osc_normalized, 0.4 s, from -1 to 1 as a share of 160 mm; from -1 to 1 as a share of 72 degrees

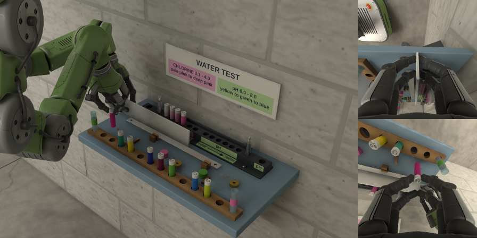R 471 10 111, 33 13 -93, -36 93 0, 10, tips 19 -12 147, 18 14 147, -18 6 143, -18 -6 143. L 576 87 25, 0 -37 -93, 100 0 0, 0, tips 18 6 146, 18 -7 146, -18 -7 146, -18 6 146. Base. Camera -230 -861 770, 63 56 -54, 66 -75 1

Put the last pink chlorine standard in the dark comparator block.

[0.388, -0.400, 0.180, 0.008, -0.004, 0.150, 1.00, 0.000, 0.000, 0.000, 0.000, 0.000, 0.000, 0.000, 0.000, 0.000, 0.000, 0.000, 0.000, 0.002, -0.001, -0.001, 0.000, 0.000, 0.000, 1.00, 0.000, 0.000, 0.000, 0.000, 0.000, 0.000, 0.000, 0.000, 0.000, 0.000, 0.000, 0.000, 0.000, 0.000, 0.000]
